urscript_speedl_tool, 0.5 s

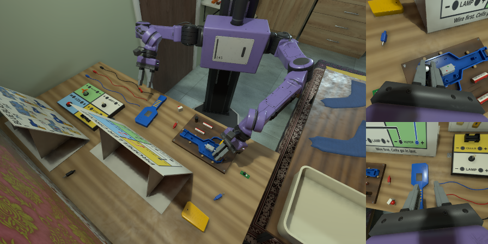R -182 571 701, -21 79 -58, -94 0 34, 36. L 147 668 365, -56 79 -26, -42 0 91, 13. Base. Camera 707, 1 78 63, 100 -1 0

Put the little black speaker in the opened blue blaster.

speedl(in_tool([0.000, 0.000, 0.000, 0.00, 0.00, 0.00]), a=5) # right
rq_move(157) # right
speedl(in_tool([0.000, 0.000, 0.000, 0.00, -0.01, 0.00]), a=5) # left
rq_move(209) # left
set_base([0.000, 0.000, 0.000])
